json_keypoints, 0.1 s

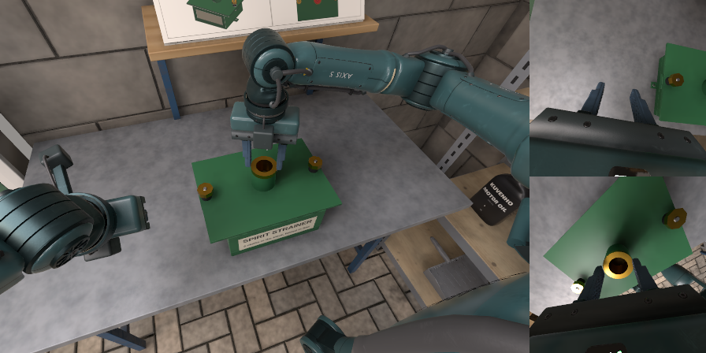R 438 -192 159, 0 0 -100, -80 -60 0, 51. L 516 63 158, 45 -29 -85, -52 -85 1, 46. Base. Camera 205 77 552, 41 -48 -78, -74 -68 3
{"right": {"points": [438.5, -192.1, 278.9, 466.4, -170.6, 158.9, 409.9, -213.4, 159.0]}, "left": {"points": [461.7, 97.2, 259.5, 498.2, 34.6, 158.3, 532.9, 90.8, 157.6]}, "base": [0.0, 0.0, 0.000]}

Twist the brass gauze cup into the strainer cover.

{"right": {"points": [438.6, -192.1, 278.9, 471.8, -166.7, 158.8, 405.0, -217.4, 158.9]}, "left": {"points": [461.7, 97.1, 259.2, 498.2, 34.6, 158.0, 532.9, 90.7, 157.3]}}
